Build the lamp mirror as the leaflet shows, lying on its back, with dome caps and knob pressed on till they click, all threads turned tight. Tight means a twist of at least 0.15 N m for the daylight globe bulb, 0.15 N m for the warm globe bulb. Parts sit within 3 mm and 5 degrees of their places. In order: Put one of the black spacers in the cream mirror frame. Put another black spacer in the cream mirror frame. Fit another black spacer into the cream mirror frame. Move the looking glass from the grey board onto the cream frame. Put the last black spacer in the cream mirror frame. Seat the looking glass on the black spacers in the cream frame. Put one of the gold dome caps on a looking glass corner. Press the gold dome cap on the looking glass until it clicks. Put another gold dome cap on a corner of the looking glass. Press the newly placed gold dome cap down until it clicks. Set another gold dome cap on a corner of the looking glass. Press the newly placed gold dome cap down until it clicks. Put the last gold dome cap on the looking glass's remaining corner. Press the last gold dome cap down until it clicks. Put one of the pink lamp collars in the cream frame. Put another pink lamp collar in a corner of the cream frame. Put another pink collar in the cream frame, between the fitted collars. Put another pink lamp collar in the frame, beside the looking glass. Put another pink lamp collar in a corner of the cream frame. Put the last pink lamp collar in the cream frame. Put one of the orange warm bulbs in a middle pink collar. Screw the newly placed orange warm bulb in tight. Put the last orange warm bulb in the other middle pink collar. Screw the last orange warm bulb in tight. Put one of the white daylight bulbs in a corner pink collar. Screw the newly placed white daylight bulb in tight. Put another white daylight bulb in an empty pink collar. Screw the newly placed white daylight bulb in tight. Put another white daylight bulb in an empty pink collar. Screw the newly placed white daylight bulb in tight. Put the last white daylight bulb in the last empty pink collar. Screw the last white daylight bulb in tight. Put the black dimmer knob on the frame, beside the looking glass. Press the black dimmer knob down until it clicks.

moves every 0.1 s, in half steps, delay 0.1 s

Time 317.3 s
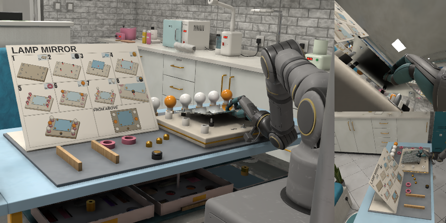C515 R553585577444536575480407530000t513534604i514544605m505540555e567534487

R503512497490500493500
R502512499490500493500i507470480m500499499
R502514499490500493500
hold
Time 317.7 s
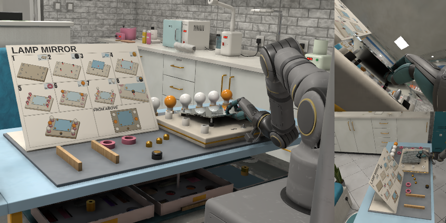C515 R553587576446542573477409535000t514535604i514545605m505539554e567533487

R501508498
Rt505533480m500499499
hold
hold
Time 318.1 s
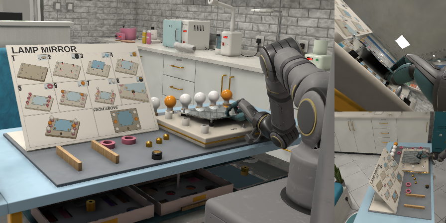C515 R553588576446543572476410536000t513535603i514546605m505539554e567533487

Rt505530483i507471482
R502502499495500496500t502514494i503485494
Rt500499500i500501500
R504500495
R508498488t499499500i497501500
